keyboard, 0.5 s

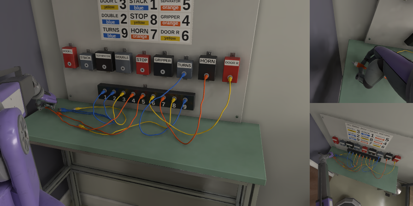R -550 554 1124, -33 93 19, 64 7 77, 0, tips 18 36 104, 19 59 103, 7 32 74, -8 28 68, -17 30 58. Base. Camera 1367, 0 42 91, 100 1 0

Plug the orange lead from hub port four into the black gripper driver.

> d47 r56 s85 e11 thumb 0 -1 0 index 0 1 0 middle 0 1 -2 ring 0 1 -3 little 0 1 -1
